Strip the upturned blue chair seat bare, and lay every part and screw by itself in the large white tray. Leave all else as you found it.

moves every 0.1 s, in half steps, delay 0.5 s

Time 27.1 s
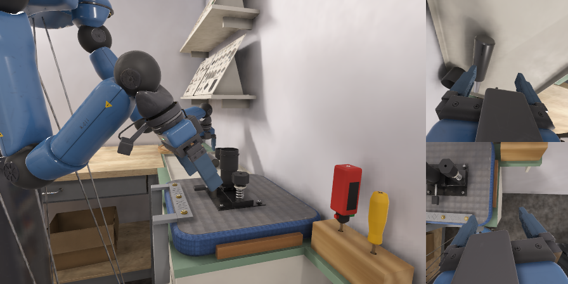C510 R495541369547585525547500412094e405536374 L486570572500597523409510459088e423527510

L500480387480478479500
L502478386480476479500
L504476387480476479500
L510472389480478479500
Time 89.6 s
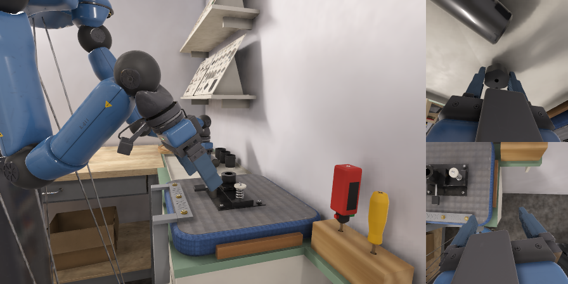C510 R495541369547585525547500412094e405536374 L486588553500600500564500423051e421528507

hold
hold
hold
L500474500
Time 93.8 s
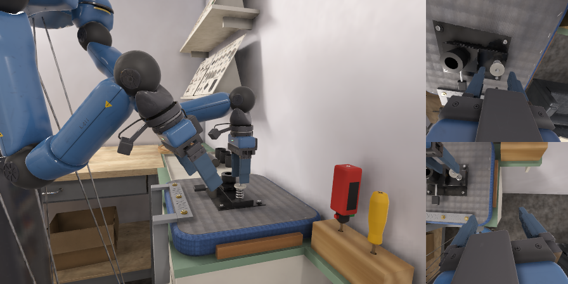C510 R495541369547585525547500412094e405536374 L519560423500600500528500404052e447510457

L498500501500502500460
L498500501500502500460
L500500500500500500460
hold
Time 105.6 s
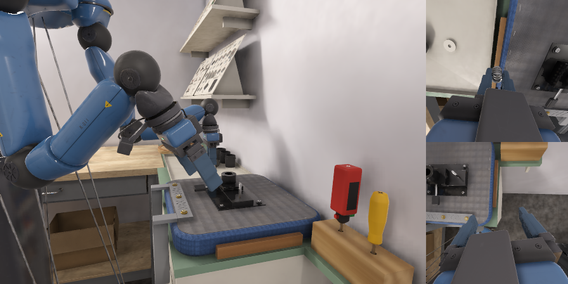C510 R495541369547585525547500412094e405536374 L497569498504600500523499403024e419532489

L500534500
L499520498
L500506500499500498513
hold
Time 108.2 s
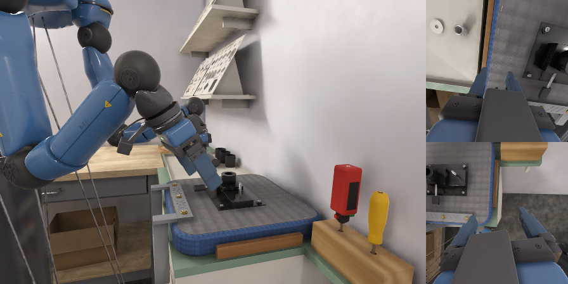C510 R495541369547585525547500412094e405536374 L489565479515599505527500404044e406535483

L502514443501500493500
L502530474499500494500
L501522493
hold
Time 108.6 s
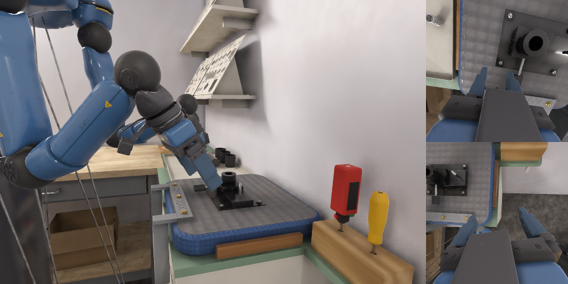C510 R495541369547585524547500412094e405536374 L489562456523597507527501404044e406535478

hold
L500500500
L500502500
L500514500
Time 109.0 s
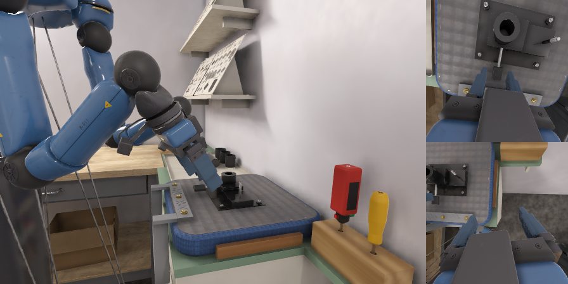C510 R495541369547585525547500412094e405536374 L490565442529595509528500404044e407535475

L500526500
L500530500
L500526500
L500516500
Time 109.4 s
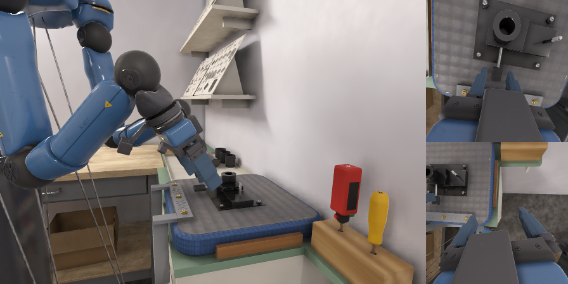C510 R495541369547585525547500412094e405536374 L490566442530595508528500404044e406535475

L499506498
hold
hold
L500500500502500499460
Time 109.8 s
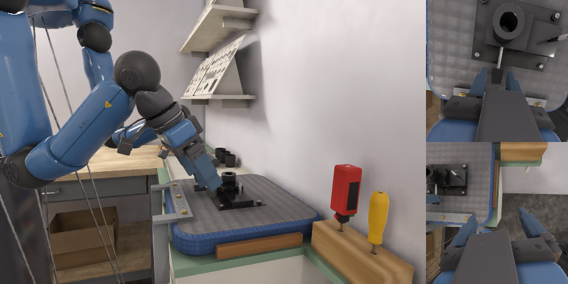C510 R495541369547585525547500412094e405536374 L490570442530595508528500404044e405535476

L500500500502500499460
L500500500500500500460
hold
L501500502500500500468
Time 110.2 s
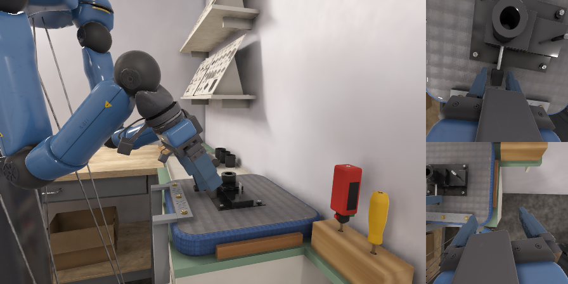C510 R495541369547585525547500412094e405536374 L490573442530595508528500404044e405535476

hold
hold
hold
hold
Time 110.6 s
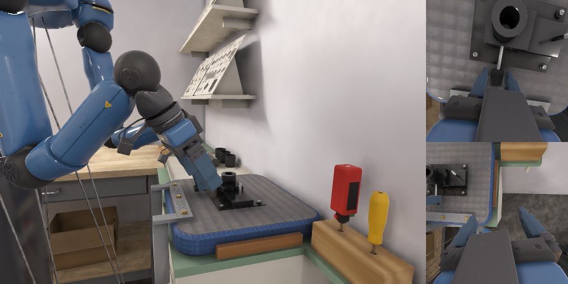C510 R495541369547585525547500412094e405536374 L490573442530595509527500404040e405535476

hold
L475500495
L451500487
L440500484
L439500482
L447500485
L459500490
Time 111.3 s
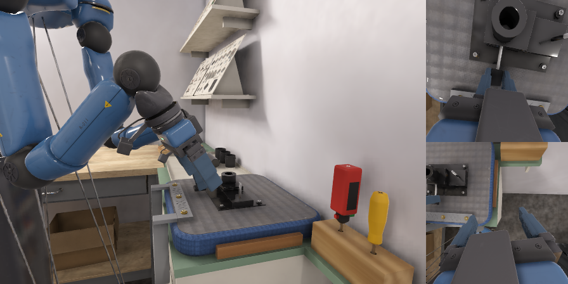C510 R495541369547585525547500412094e405536374 L490573442530595508527500404027e405535476

L464498492
L469490493
L475470504
L481450516500498500500
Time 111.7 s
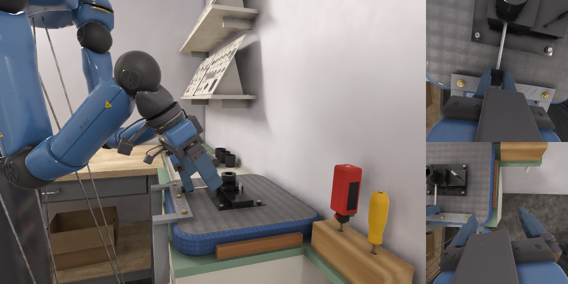C510 R495541369547585525547500412094e405536374 L478573439530595509527500404027e397537479

L487462536500484500500
L489486553500468500500
L490500564500462500500
L490504566500462500500
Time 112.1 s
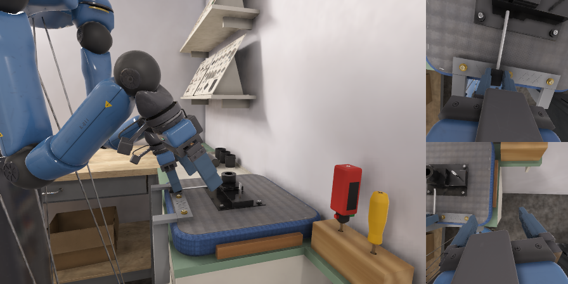C510 R495541369547585525547500412094e405536374 L470572437530595509528500404027e393537482

L490506566500462500500
L490504566500464500500
L490504566503464501500
L490506566503462501500
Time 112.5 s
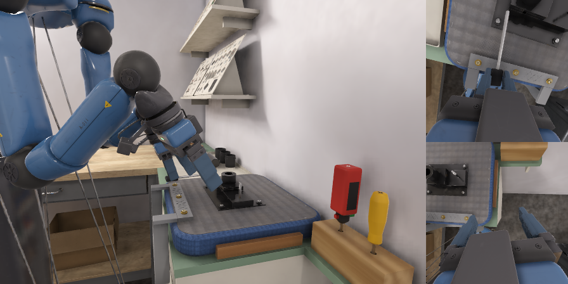C510 R495541369547585525547500412094e405536374 L466565444529595512539500408027e391537484

L490508566500462500500
L491508565500462500500
L493510565502462499500
L493512565502462499500
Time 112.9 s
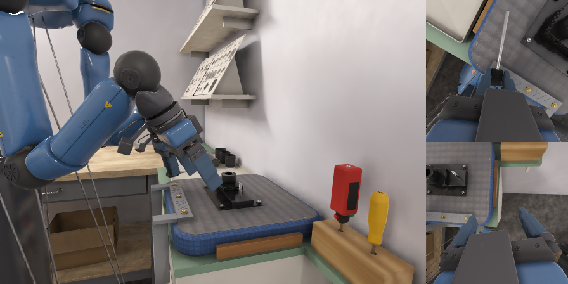C510 R495541369547585525547500412094e405536374 L464566459524595519564499423027e386537487

L495514564500462500500
L497516563500462500500
L498516562502464499500
L498518562502464499500
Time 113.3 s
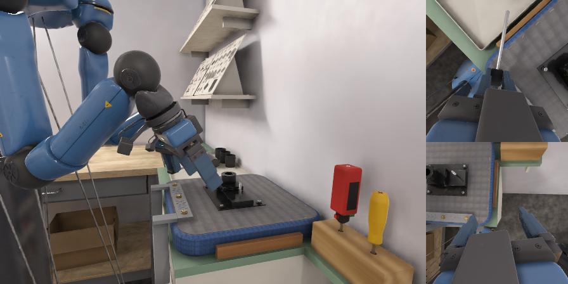C510 R495541369547585525547500412094e405536374 L462568474517595525584500445027e382537488

L497520560500462500500
L497522560501462502500
L500520561503464501500
L499520559502464499500
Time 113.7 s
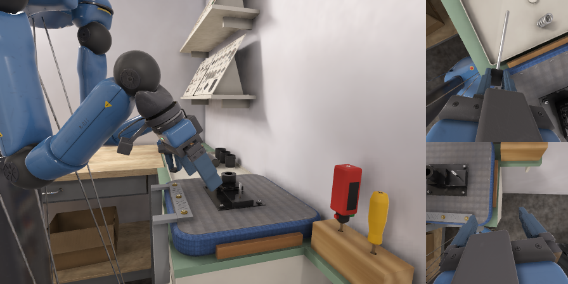C510 R495541369547585525547500412094e405536374 L461571488509595529596500472027e380537487

L499520550502468499500
L499522537500474500500
L500530522500484500500
L501538511
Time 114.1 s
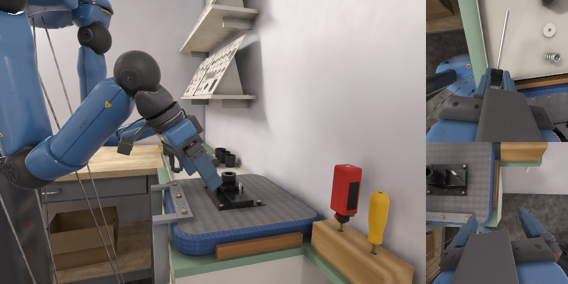C510 R495541369547585525547500412094e405536374 L460576502500595530600500501027e383537485

L499540503
L498536501
L500520500
L500506500500500500512
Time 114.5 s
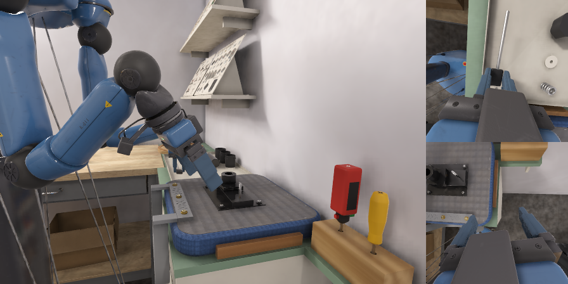C510 R495541369547585525547500412094e405536374 L460581513492595529597500525027e387537485

hold
hold
hold
hold
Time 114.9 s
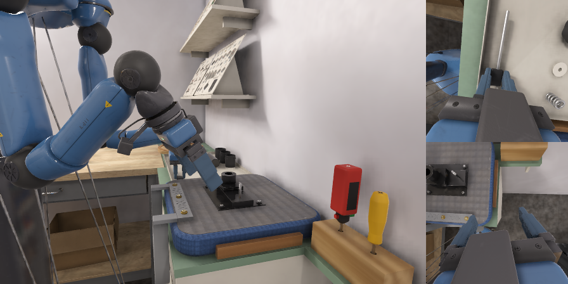C510 R495541369547585525547500412094e405536374 L460589515491595530596500527027e387537485

hold
hold
hold
R527496504500502500472 L500474496
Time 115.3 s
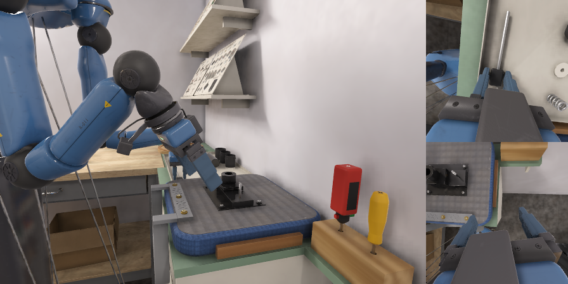C510 R495541369547585525547500412094e405536374 L460590515491595530596500527039e387537485

R556490507500504500500 L503448492500502500500
R577488509500506500500 L503442496500508500500
R590486512500508500500 L503448505500516500500
R595484514501508497500 L501464515498526501500
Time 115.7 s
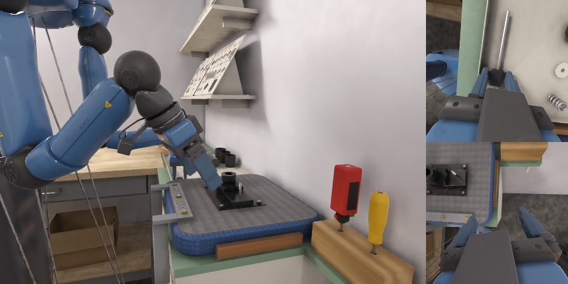C510 R495541369547585525547500412094e405536374 L460590515491595530596500527039e387537485

R597482513501508497500 L501482524499532503500
R597482513499508498500 L499490528499536503500
R595482514499508498500 L500492530498538501500
R596484515501508497500 L500492527498536501500
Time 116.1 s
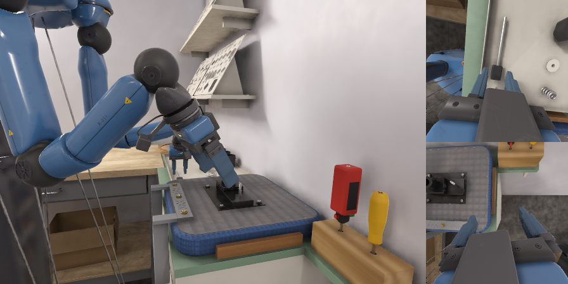C510 R506539371547585523544500410094e414534372 L461581514493595530597500525039e387537485

R597484513501508497500 L502492526498536501500
R599484512501508497500 L500492527499536503500
R596486511501508497500 L500490527499536503500
R588504513499508498500 L500490522498536501500
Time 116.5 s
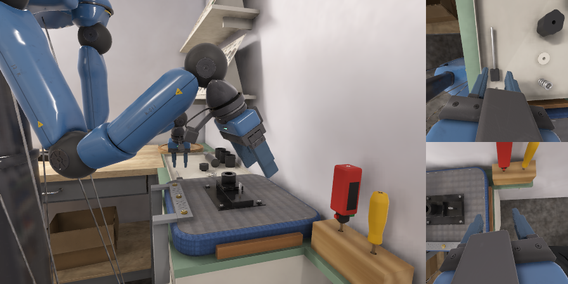C510 R527536373549585520539500408066e432528371 L461576518498595530600501501039e385537484

R577520514499508498500 L504492521500536500500
R555530510 L505492518500538500500
R532530506501504497500 L506492515499538503500
R514518502 L506492512499536503500
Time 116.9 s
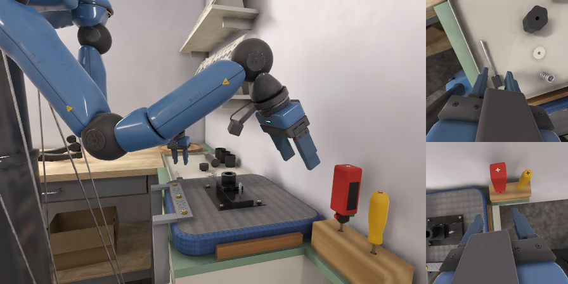C510 R549532376551584518533500406066e448518372 L461574524506596528596502473039e384537483

L507492510498536501500
R499502498500500500500 L510492506498536501500
L513492504498536501500
R500500500 L514492502498536501500
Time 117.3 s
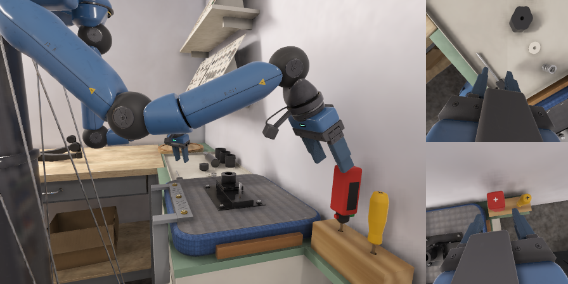C510 R566536379552584515529500404066e459509374 L462572529513596524585502447039e384537483

L514494497499536503500
L515494494499536503500
L517492493498536501500
L518492491498536501500
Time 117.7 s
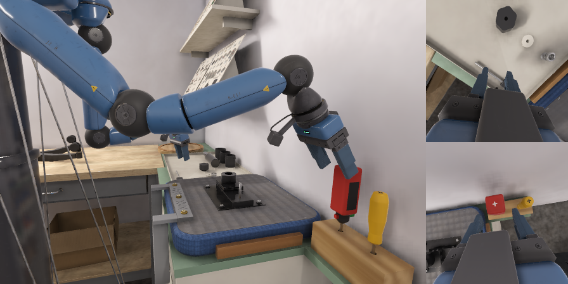C510 R568538379553584515528500404066e459508374 L464571531517597519566503425039e387537484

L520494487498536501500
L523494484498536501500
L522494482498536501500
L522494482498536501500
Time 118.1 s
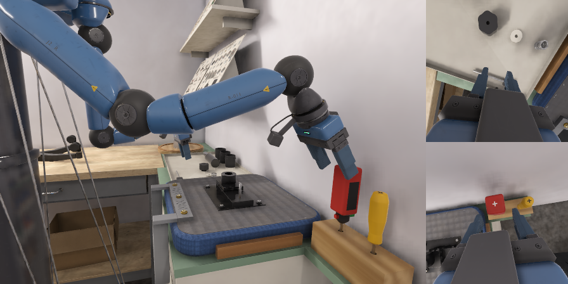C510 R568539380553584515528500404066e459508374 L467569531520597512543503410039e390537485

L520494483499536503500
L519494485499530503500
L514496488498522501500
L506498495498512501500
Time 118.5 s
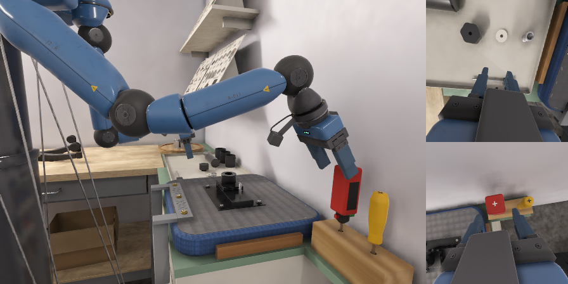C510 R568538380553584515528500404066e459508374 L472568528522597505516502401039e393537487

hold
hold
hold
R511518503
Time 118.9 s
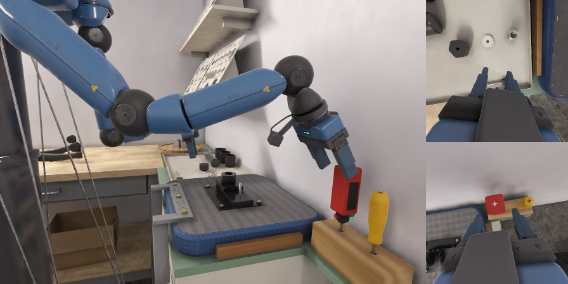C510 R568539379553584515528500404066e459508374 L477567524521598499489501401039e398537490

R522536507
R530546509
R530546509
R527544508
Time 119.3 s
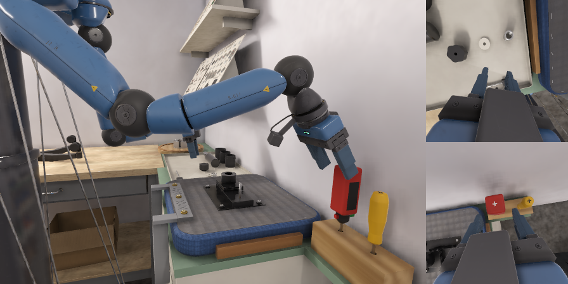C510 R568539380553584515528500404066e459508374 L477567524520598497484500401039e399536490

R523534509
R512518505
hold
R500500500
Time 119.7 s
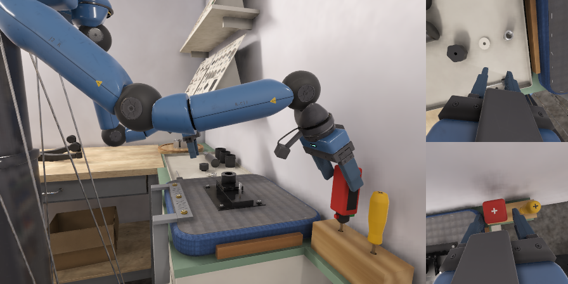C510 R573547381552584515528500404066e462505375 L477567524520598497484500401039e399536490

hold
hold
R500498500500500500460
R500500500500500500460
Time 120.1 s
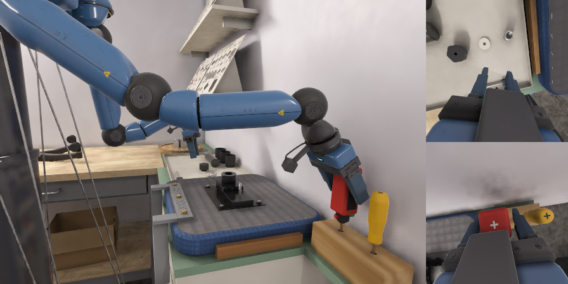C510 R577553382552584515528500404066e466500375 L477567524520598497484500401039e399536490

R500500500500500500460
hold
hold
R498500501500500500460
R498500501500500500490
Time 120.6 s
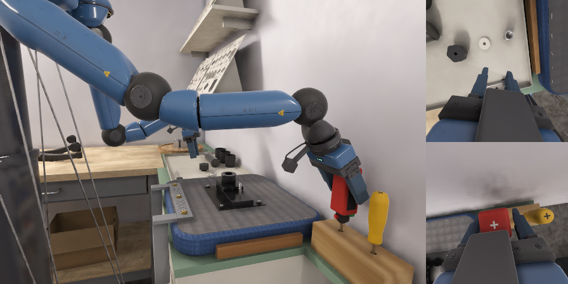C510 R577553382553584515528500404066e466500375 L477567524520598497484500401039e399536490

R500500500500500500490
R500500500500500500490
hold
hold
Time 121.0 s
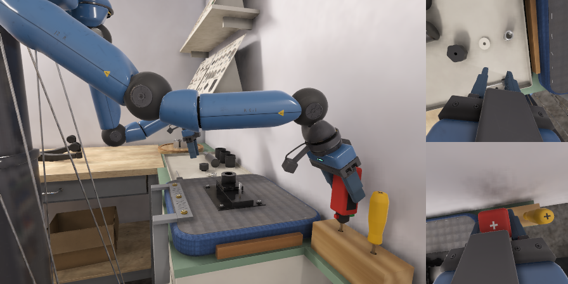C510 R577553382553584515528500404046e466500375 L477567524520598497484500401039e399536490

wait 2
R500474500
R500446500
R500422500
R498410501
R498408501
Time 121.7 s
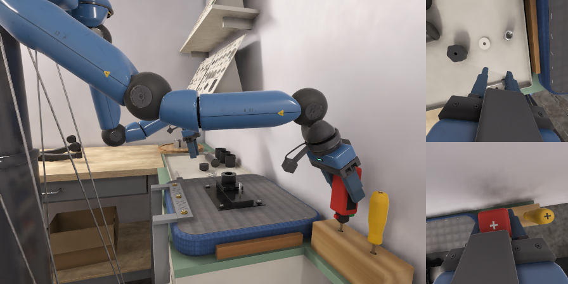C510 R577553382553584515528500404046e466500375 L477567524520598497484500401039e399536490

R494414505
R471446531500496500500
R448480561500492500500
R434500577500492500500
